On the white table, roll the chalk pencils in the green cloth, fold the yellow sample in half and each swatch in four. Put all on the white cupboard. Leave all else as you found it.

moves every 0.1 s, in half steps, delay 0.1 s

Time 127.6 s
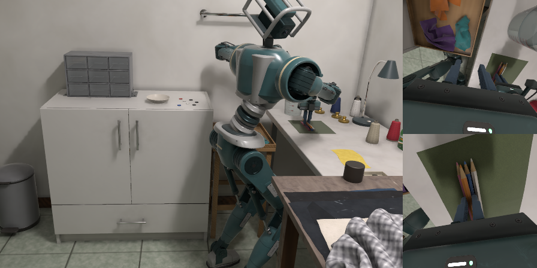C520 R651661734500600499600500507012e648599660 L602620760500600500600500507041e532573785

hold
hold
R498504500
R498506500
hold
hold
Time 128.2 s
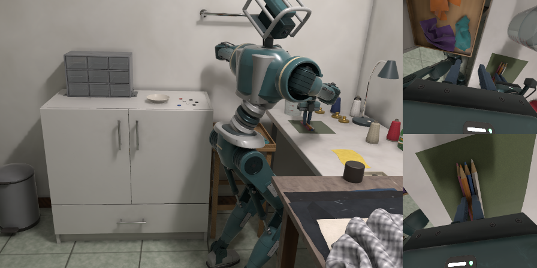C520 R650662734500600499600500507012e647599660 L602620760500600500600500507041e532573785

hold
R500500500500500500507
hold
hold
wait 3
R500494498 L502502500
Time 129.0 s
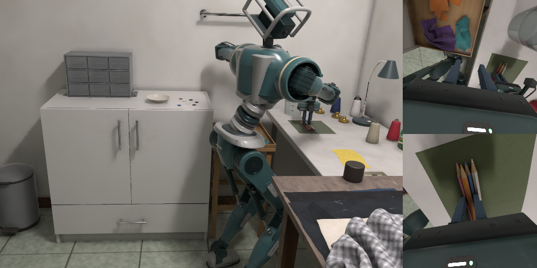C520 R650662734500600499600500507019e647599660 L602620760500600500600500507041e532573785

R500486496 L506506499
R500476496 L512512497
R497472494 L516516496
R497476490 L520518498
R497482488500500500503 L522520497500500500497
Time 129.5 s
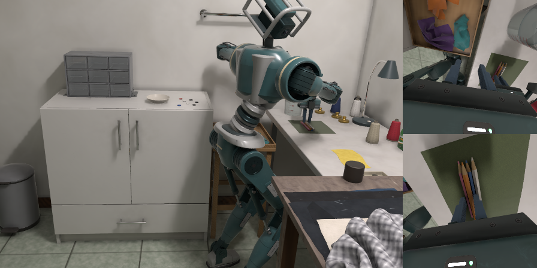C520 R650658733500600499600500507019e649598659 L604622759500600500600500507041e535573786

R492492481 L526524497
R489498473 L530526496
R484502464e526508467 L538530497
R478504452500500500504e530510462 L546536499500500500497
R477504446 L550540498
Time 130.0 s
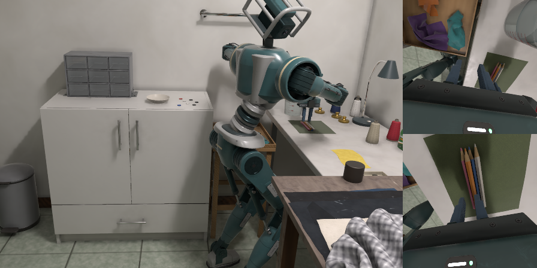C520 R647655727501600500600499507022e655599653 L612629759500600500600500507038e543574788

R475504445 L552542498
R476504449 L552544498
R478506454498500500504 L552542498500500498497
R486506463 L546542499
R489506477 L538542499
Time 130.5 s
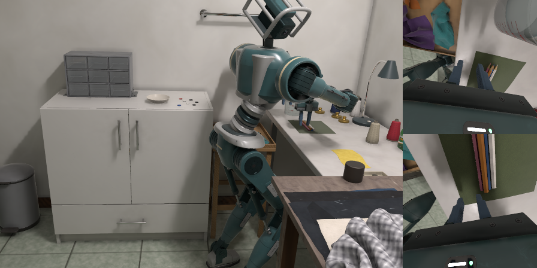C520 R641656713501600500600499507030e661603641 L626640758500600500600500507032e559578789

R493508489 L530538498e536508496
R498512496 L522534499
R500514500 L512532501
R500514502 L506532499
R500512502 L504530502
